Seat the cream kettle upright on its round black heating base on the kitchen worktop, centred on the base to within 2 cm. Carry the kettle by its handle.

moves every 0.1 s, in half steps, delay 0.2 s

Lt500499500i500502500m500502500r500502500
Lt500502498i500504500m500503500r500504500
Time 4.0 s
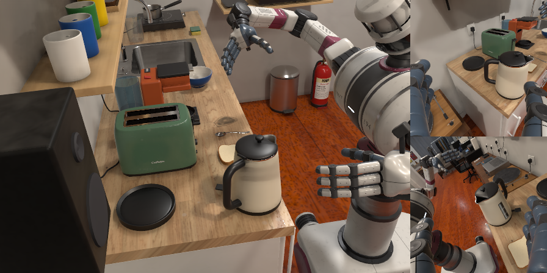C534 R531615524504531405407537508126t500425645i523574647m500574647r477574647e596620615 L563619389419525553558519579126t500576645i523426647m500426647r477426647e663661337

Lt500489504i500519505m500503500r500508502
Lt500488504i500519505m500504500r500509502
Lt500487505i500519504m500505501r500509502
Lt500491502i500519502m500506500r500507500
Lt500493501i500519501m500506500r500506500
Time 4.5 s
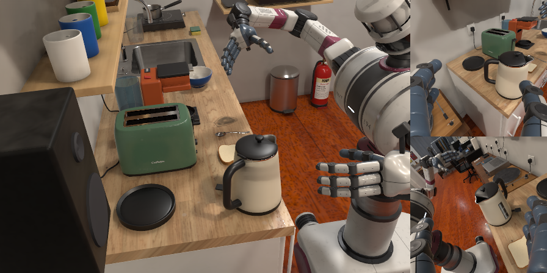C534 R531615524504531405407537509126t500425645i523574647m500574647r477574647e596620615 L563619389419525553558519579119t500567648i523443651m500431647r477435648e663661337

Lt500494500i500519500m500506500r500506500
Lt500494500i500519499m500506500r500507500
Lt500493500i500519498m500506500r500506500
Lt500492499i500518496m500506499r500506499
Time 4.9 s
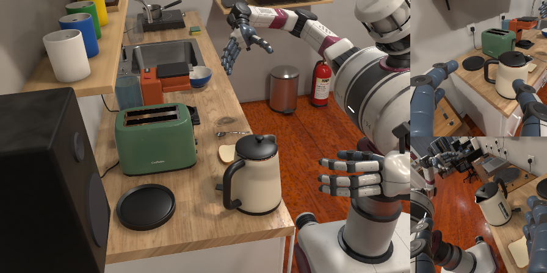C534 R531615524504531405407537509126t500425645i523574647m500574647r477574647e596620615 L563619389419525553558519579103t500559649i523465652m500438647r477443649e663661337

Lt500490500i500516496r500505499
Lt500489499r500505499
Lt500488498i500506498m500501500r500504499
L495502503503500496500t500489497
